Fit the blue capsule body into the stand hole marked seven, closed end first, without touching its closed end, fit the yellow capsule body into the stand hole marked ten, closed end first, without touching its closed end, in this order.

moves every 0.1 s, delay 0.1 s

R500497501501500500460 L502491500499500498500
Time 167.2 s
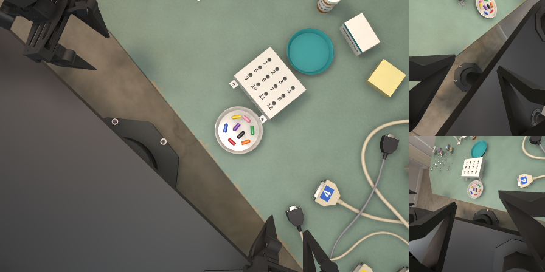C586 R530659228501573568586534462066 L452677301550579465475475406066

R500498501503500499460
R499500502507501499470
R499503503514501498500
R498504506520502496500
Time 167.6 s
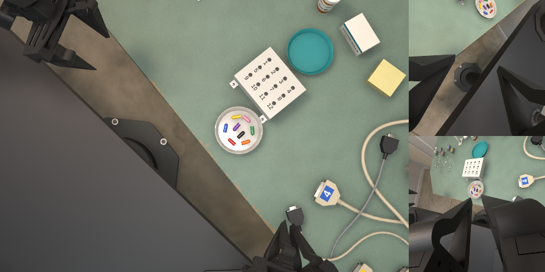C586 R530659229501571570586535463015 L452677301550579465475475407066

R497507509525502495500
R495509512527502495500
R494514515527501496500
R492519518524501498500
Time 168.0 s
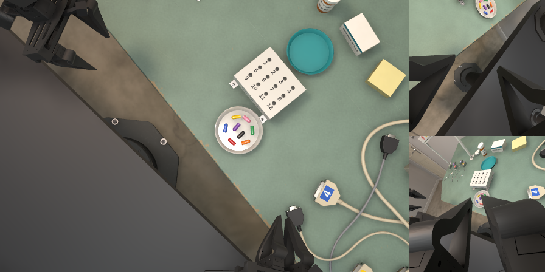C586 R528662232504552585588538473015 L452676301550579465475474407066

R492522519519501499500
R490525520512500500500
R489529521504499500500
R488531523498499499500
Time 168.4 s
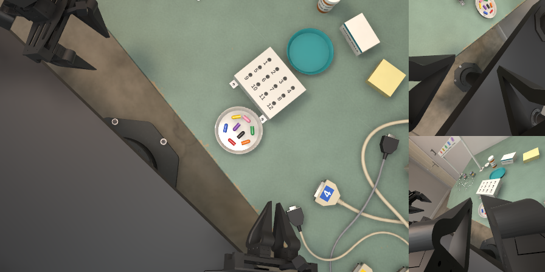C586 R526668238504533594591538483015 L452676301550579465475474407066

R487532525492499497500
R486534526487498495500
R486535528482497494500
R486532532479496494500
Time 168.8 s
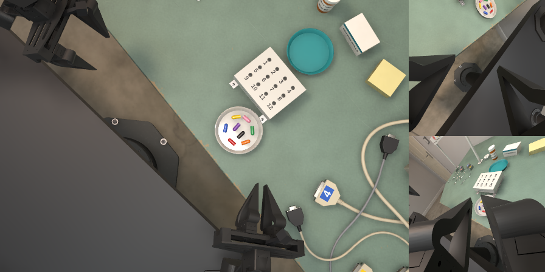C586 R522678245504540592593531482015 L452676301550579465475474407066

R485531535477496494500
R484531535476496494500
R483531534475496493500
R483531533475497492500
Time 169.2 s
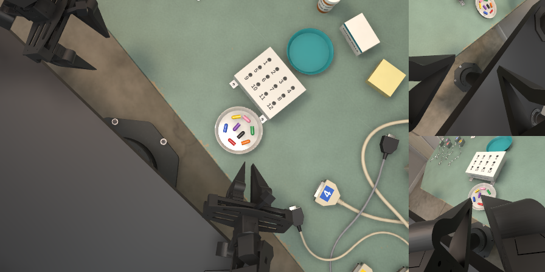C586 R518688254504561579596519480015 L452676301550579465475474407066

R484531533476498492500
R484533532475497492500
R486531529476498494500
R489528524478498497500
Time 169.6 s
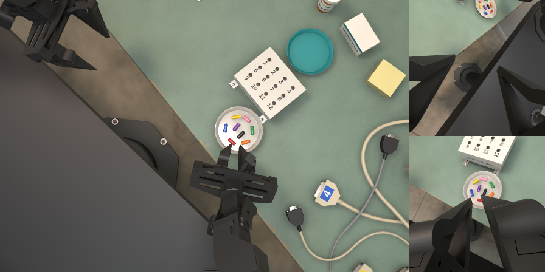C586 R514699263509580560598505479015 L452676301550579465475474407066

R491524519482500500500
R494519515486500502500
R496514511491501503500
R498510508494501502500
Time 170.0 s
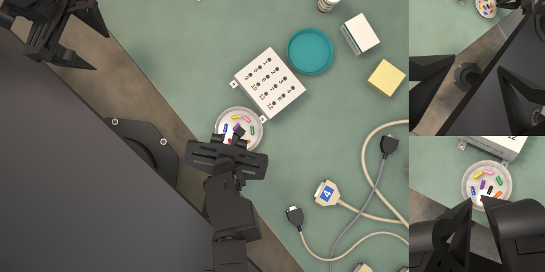C586 R511707268509590543598500480015 L452676301550579465475474407066

R500505506
hold
hold
hold
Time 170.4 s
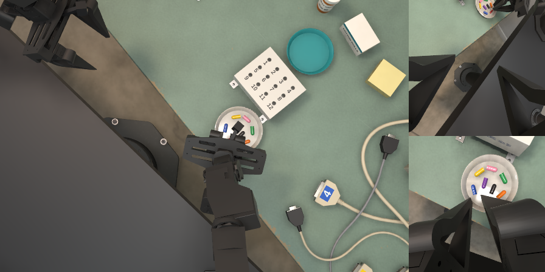C586 R511710268508592539598500479015 L452676301550579465475474407066

R501497505
R501500509503500500500
R501505514505499500500
R500509515506499500500
R500513512
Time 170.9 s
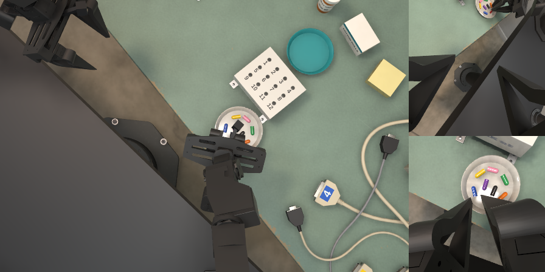C586 R511711270508591540598500480015 L452676301550579465475474407066

R500511508
R500509504501500500500
hold
L501492500
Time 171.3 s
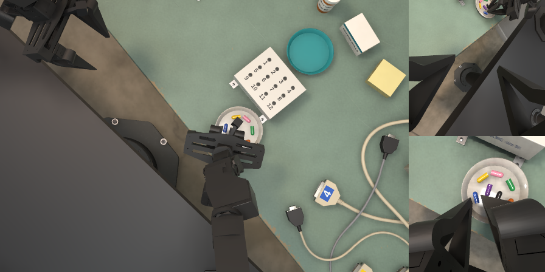C586 R511715272508590542598501480015 L452676301550579465475474407066

hold
hold
R499500503501499501500
R499501503
R499504502500499501500
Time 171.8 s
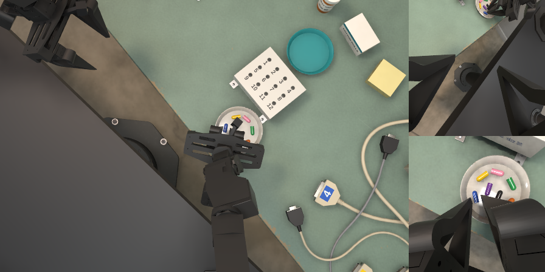C586 R511715272507591542598501480015 L452676301550579465475474407066

R500507502499500501500
R500506501
R500503502
R500500503
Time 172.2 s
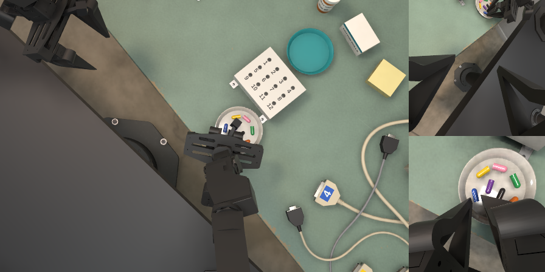C586 R510718271507591540598501481015 L452676301550579465475474407066

R500498503501500500500
hold
hold
R500498503501500500494
hold
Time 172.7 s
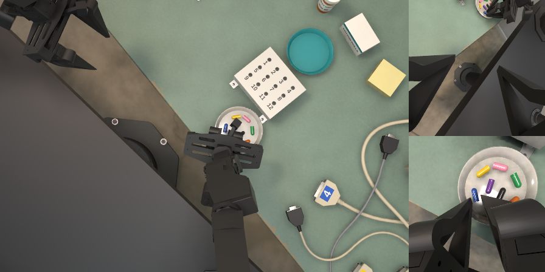C586 R510718271506592540598501481014 L452676301550579465475474407066

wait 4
R501485505502500500500
R502473507503500500500
R504460509502497497500
R505450513502493494500
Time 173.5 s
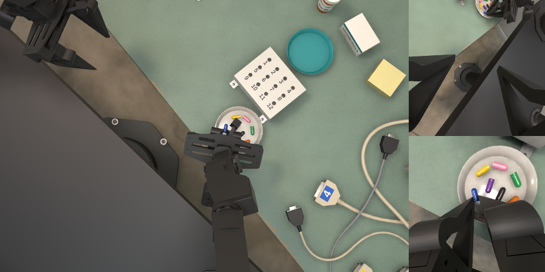C586 R510718271507592539598501481008 L452676301550579465475474407066

R507452514500489489500
R508461513498486487500
R508469513496484485500
R508474513495482484500
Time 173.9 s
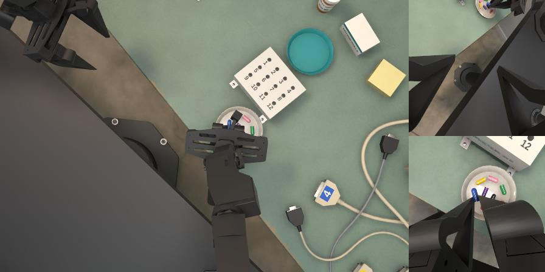C586 R512709272511593536599492491008 L452676301550579465475474407066

R508477513495482483500
R509481512494482483500
R509485511493482483500
R509489511492482483500
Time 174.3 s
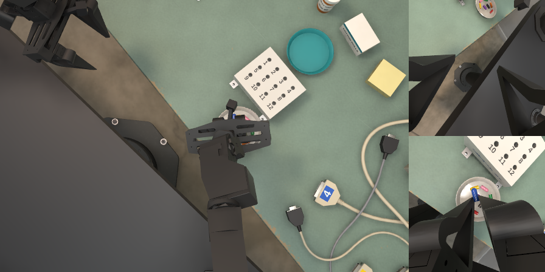C586 R515703275521592532596475511008 L452676301550579465475474407066

R509490512492482483500
R510491512493482482500
R510491512493482482500
R509491512493482482500
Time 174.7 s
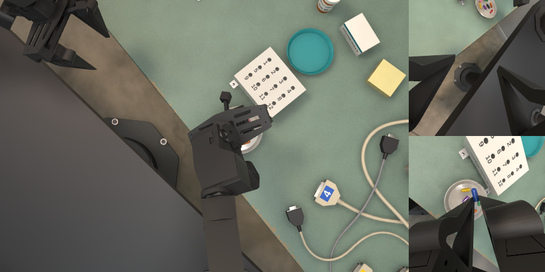C586 R518701277531591528586460532008 L452676301550579465475474407066

R508490512493481483500
R508491512493481483500
R509491512493482483500
R509491513493482482500
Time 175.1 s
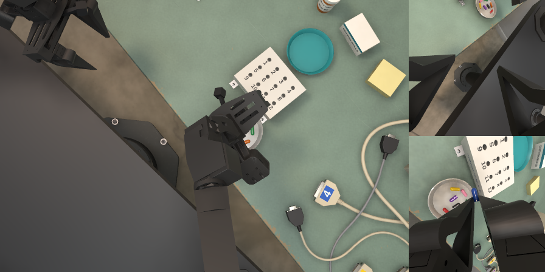C586 R521700279542586528570450551008 L452676301550579465475474407066

R509491513493482482500
R509492512493481482500
R509492512493481483500
R509493511493482483500
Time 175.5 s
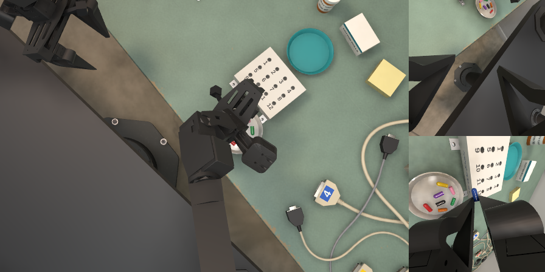C586 R524699282552580529548444568008 L452676301550579465475474407066

R509494510492482483500
R509495510492482482500
R509496510492481482500
R509497510492481482500
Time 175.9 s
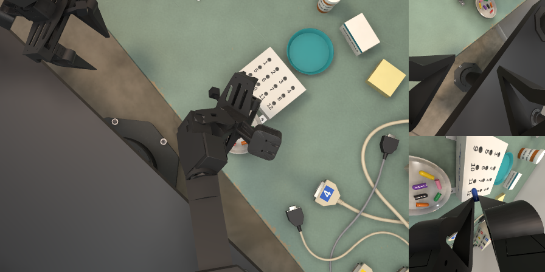C586 R527698285559573533524445580008 L452676301550579465475474407066

R509497508492481483500
R508497508492481483500
R508498508492481483500
R508499507492481483500
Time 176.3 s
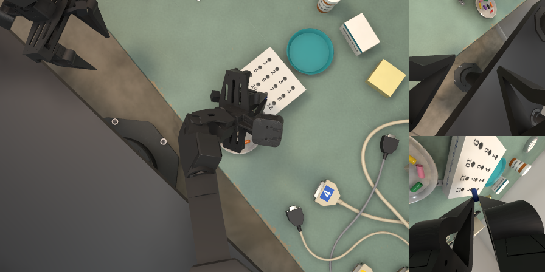C586 R530698287565565539498450587008 L452676301550579465475474407066

R509499507492481483500
R509500507492481483500
R509500508492481483500
R509500508492481483500
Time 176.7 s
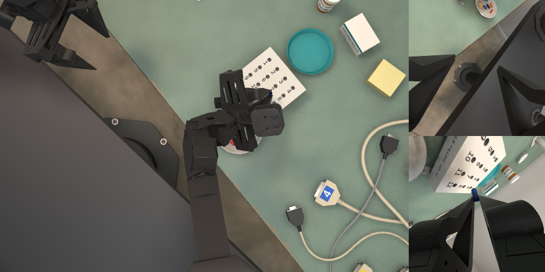C586 R532698289567557547473460588008 L452677301550579465475474407066

R508500508492481483500
R508500508492481483500
R507501507492481483500
R507502506492481483500
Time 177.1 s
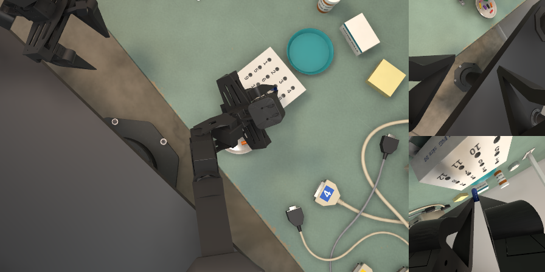C586 R535698292567550556450475583008 L452677301550579465475474407066

R506503505492483484500
R505504504493485486500
R504503503495488488500
R504503503496491491500
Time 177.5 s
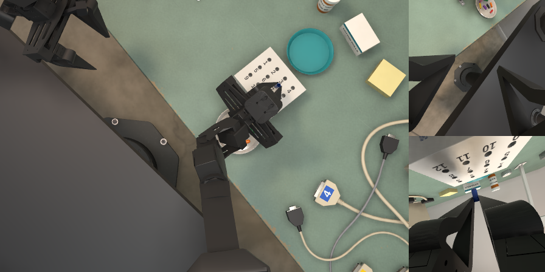C586 R536700293563544564433491573008 L452677301550579465475474407066

R504503502498494493500
R504503501499496495500
hold
hold
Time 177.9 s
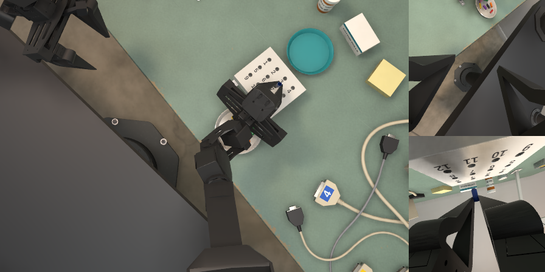C586 R537701294561541567426499568008 L452677301550579465475474407066

hold
hold
R500499502503500500500
R499502503504500501500
R499505504
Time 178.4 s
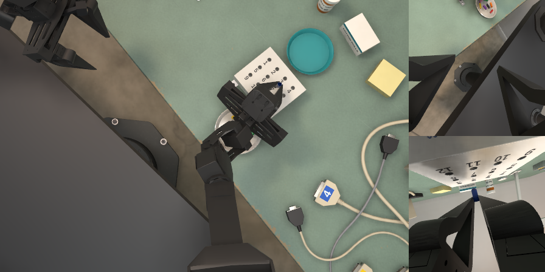C586 R537702294561541568425500567008 L452677301550579465475474407066

R498507503503500500500
R499505503
hold
R499498503
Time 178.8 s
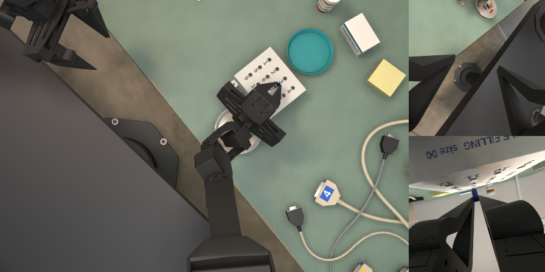C586 R537705294561540569426497567008 L452677301550579465475474407066

hold
hold
R499496504502499499500
hold
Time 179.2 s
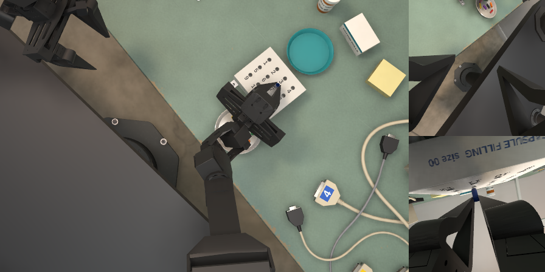C586 R537706294561540569426498567008 L452677301550579465475474407066

R500496504
hold
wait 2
R501496503
R501497504503500499500
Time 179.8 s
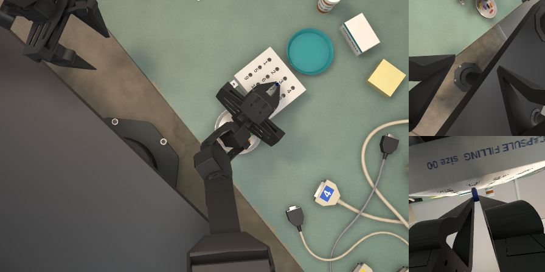C586 R536706295560540569425498566008 L452677301550579465475474407066

R501498504
R501498504
R501499503
R501500503
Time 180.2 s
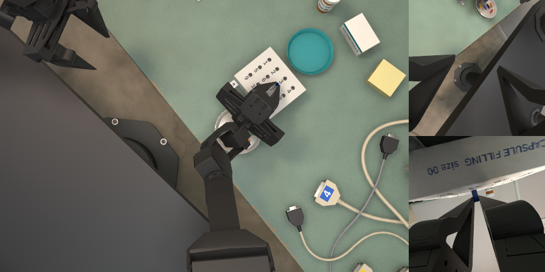C586 R537707295560539570425497566008 L452677301550579465475474407066

R501500502
R501500502
hold
hold
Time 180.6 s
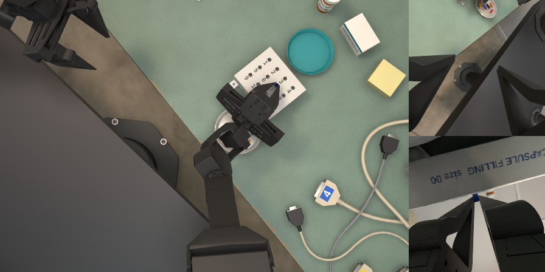C586 R537708295560539570425497566008 L452677301550579465475474407066

hold
hold
R501496502501500499507
hold
hold
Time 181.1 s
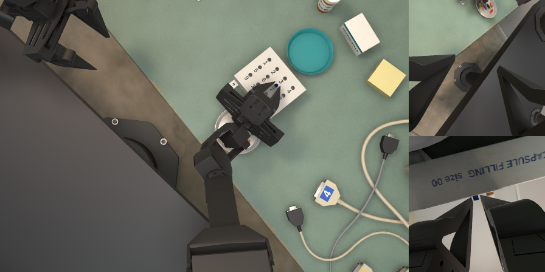C586 R537709295560539570425497566015 L452677301550579465475474407066

hold
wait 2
R500481503504499501500
R499469502507499503500
R497462500508498509500
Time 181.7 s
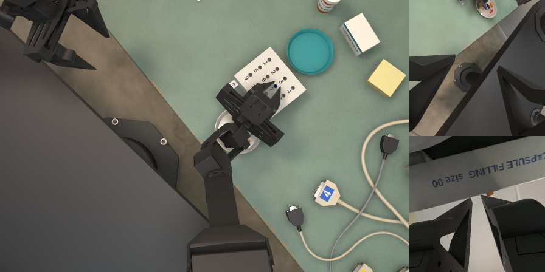C586 R537709295560539570425497566015 L452677301550579465475474407066

R496459498510497516500
R495464496508496521500
R494471494507496524500
R493475493505496525500
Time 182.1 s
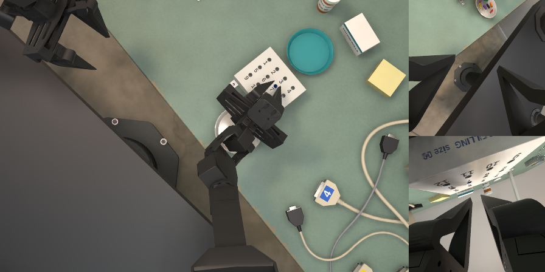C586 R535703294553543573425484564015 L452677301550579465475474407066

R491479492503496526500
R491481491502497526500
R491482491500498526500
R491483491499499526500
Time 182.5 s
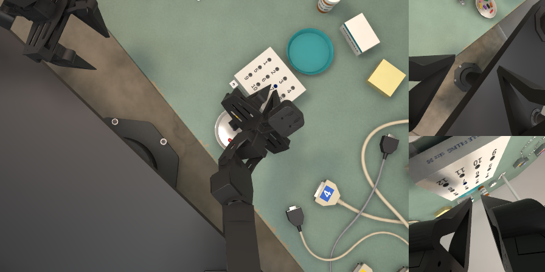C586 R533701291537555575430463561015 L452677301550579465475474407066

R491483492498499525500
R491484493496499525500
R491484494496499524500
R490484496495500524500
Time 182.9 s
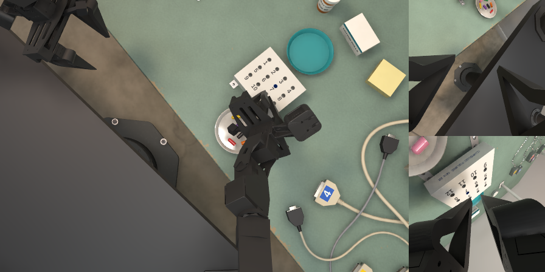C586 R529701287519567572443448564015 L452677301550579465475474407066

R490483497494501524500
R491487496492502523500
R492489496490501522500
R492491495489501520500
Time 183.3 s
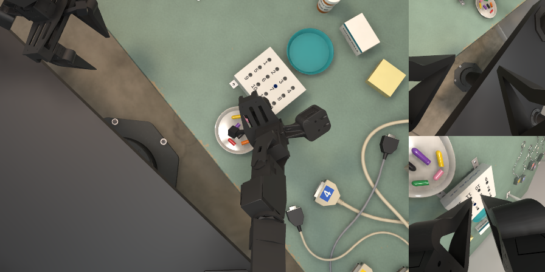C586 R526702284500577563459442571015 L452677301550579465475474407066

R492495495487501519500
R492499494485501518500
R493504493482501517500
R493506493481501516500
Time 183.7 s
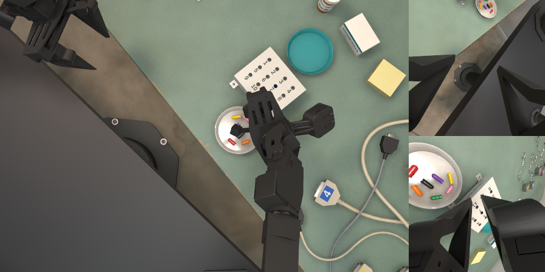C586 R522701282483584552472446579015 L452677301550579465475474407066

R494507494479501515500
R494507495478501513500
R494507496478500512500
R494507497479500509500
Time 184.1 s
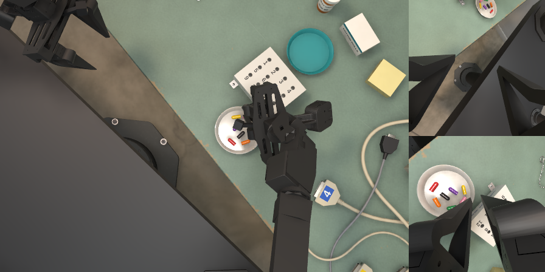C586 R520705279469589532482461590015 L452677301550579465475474407066

R495507498481500507500
R496507499485500505500
R497507501489499503500
R498506502493499502500
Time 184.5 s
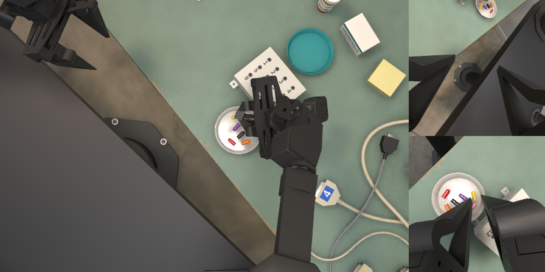C586 R518708277461591512485481597015 L452677301550579465475474407066

R499505502496499501500
hold
R500499503
hold
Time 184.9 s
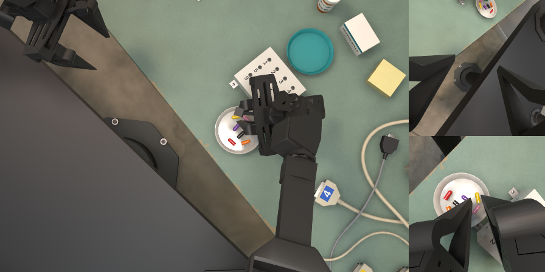C586 R517711276459591505485488598015 L452677301550579465475474407066

R500496504501500500500
R500495504501500500485
hold
hold
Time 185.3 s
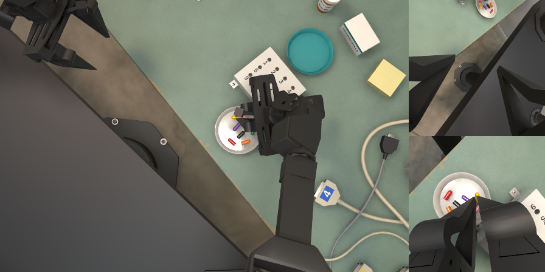C586 R517711276459591505485488598000 L452677301550579465475474407066

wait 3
R501499506502500499515
R502503507503500498500
R502508508
R501510507502499499500
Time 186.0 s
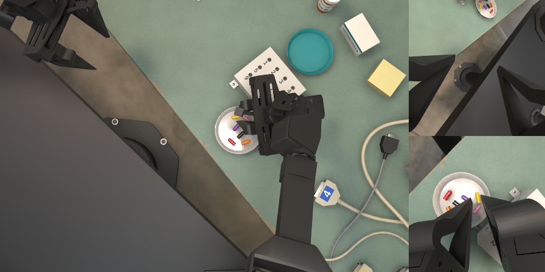C586 R517712276459591505485488598015 L452677301550579465475474407066

R500508504
R499504503
hold
hold
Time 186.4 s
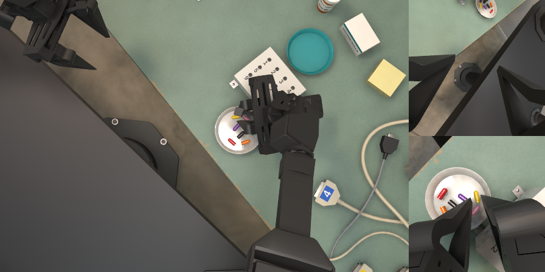C586 R518715277460591505484488598015 L452677301550579465475474407066

hold
R500499505502500499500
R500501506
R499503505
R499505504501500499500
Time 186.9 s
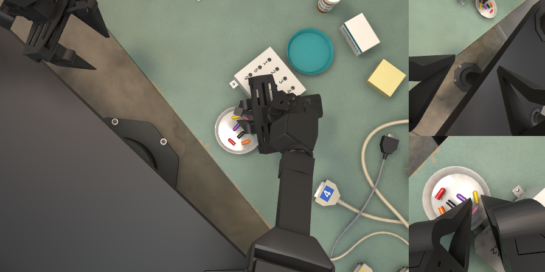C586 R518716277460592505484488598015 L452677301550579465475474407066

R499504504
R498503503
hold
R499499503501500500500
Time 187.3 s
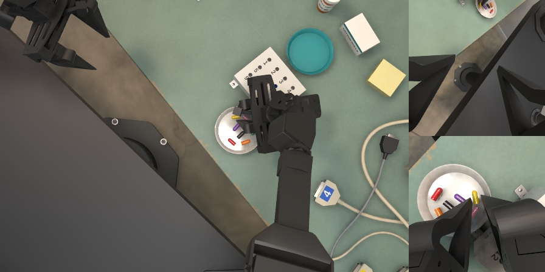C586 R518718277461592505484488598015 L452677301550579465475474407066

R499498502
hold
R499498502501500500494
hold
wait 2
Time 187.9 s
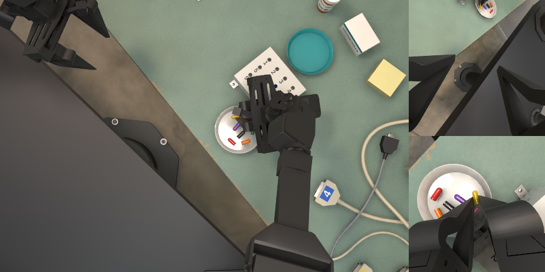C586 R518718278461592505484488598008 L452677301550579465475474407066

hold
hold
R499486503503500499500
R499473504507499498500
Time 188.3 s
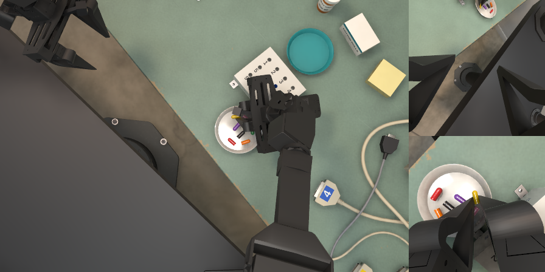C586 R518718278461592505484488598008 L452677301550579465475474407066

R498460504512498495500
R499448506518496492500
R501448509522495489500
R503455510524494487500
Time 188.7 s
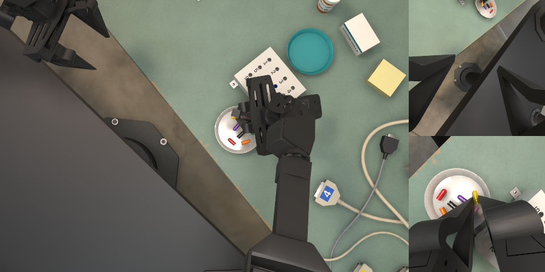C586 R517713277463592510483483597008 L452677301550579465475474407066

R504463511525493486500
R504468512525492485500
R504471513524492484500
R504473513523492483500
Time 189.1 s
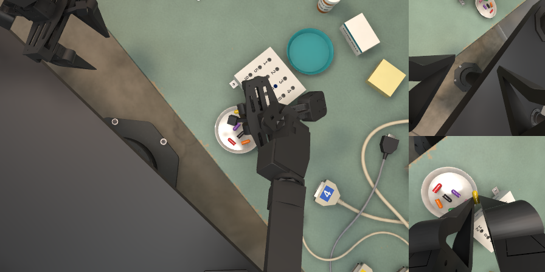C586 R518705279474592528472465590008 L452677301550579465475474407066

R505475513523492483500
R505476512522492482500
R506477512522492482500
R505477512521492481500
